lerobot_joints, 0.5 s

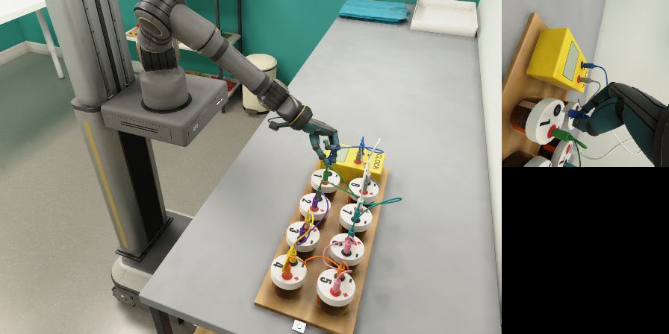R joints 56 46 52 116 22 -21 -115, 576 -70 120, 48 -47 -74, 71 71 1, 1, tips 14 29 104, 13 47 106, 6 37 54. Torso joints 581. Base. Camera 691 -861 730, -30 71 -63, 92 38 -1
{"j1.pos": 56.0, "j2.pos": 46.4, "j3.pos": 52.4, "j4.pos": 115.7, "j5.pos": 21.8, "j6.pos": -21.2, "j7.pos": -114.6, "grip.pos": 1, "thumb_x.pos": 14.0, "thumb_y.pos": 28.8, "thumb_z.pos": 104.2, "index_x.pos": 13.4, "index_y.pos": 47.1, "index_z.pos": 105.6, "middle_x.pos": 5.6, "middle_y.pos": 37.5, "middle_z.pos": 54.0, "t1.pos": 581.2, "forward.pos": 0.0, "left.pos": 0.0, "turn_left.pos": 0.0}

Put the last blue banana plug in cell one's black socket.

{"j1.pos": 55.9, "j2.pos": 49.1, "j3.pos": 51.8, "j4.pos": 114.4, "j5.pos": 20.1, "j6.pos": -21.1, "j7.pos": -114.3, "grip.pos": 1, "thumb_x.pos": 14.4, "thumb_y.pos": 34.5, "thumb_z.pos": 103.0, "index_x.pos": 14.4, "index_y.pos": 41.0, "index_z.pos": 103.6, "middle_x.pos": 5.5, "middle_y.pos": 37.5, "middle_z.pos": 53.9, "t1.pos": 581.2, "forward.pos": 0.0, "left.pos": 0.1, "turn_left.pos": 0.0}
